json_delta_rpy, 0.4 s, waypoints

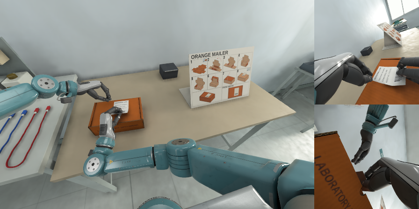R 528 73 103, 78 -48 -41, 51 9 86, 0, tips 15 40 124, 20 51 125, 4 50 125. L 612 118 128, -4 -42 -91, -68 67 -28, 0, tips 15 -41 124, 22 -51 125, 5 -49 125. Base. Head -14 47. Camera 165 -20 514, 66 -17 -73, -25 -97 0

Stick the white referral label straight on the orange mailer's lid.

{"right": {"position": {"x": -0.2, "y": 0.0, "z": 0.0}, "rotation": {"roll": 0.0, "pitch": 0.1, "yaw": 0.0}, "thumb": {"thumb_x": 0.3, "thumb_y": 10.6, "thumb_z": -3.9}, "index": {"index_x": -0.4, "index_y": -7.0, "index_z": -2.9}, "middle": {"middle_x": 1.0, "middle_y": -5.3, "middle_z": -2.9}}, "left": {"position": {"x": -3.5, "y": -13.6, "z": -4.8}, "thumb": {"thumb_x": 0.8, "thumb_y": -2.6, "thumb_z": -0.7}, "index": {"index_x": -0.6, "index_y": 3.4, "index_z": -1.3}, "middle": {"middle_x": -0.9, "middle_y": 0.0, "middle_z": -0.4}}, "base": {"forward": 0.2, "left": 0.0, "turn_left": 0.0}, "head": {"pan": -0.2, "tilt": 0.0}}
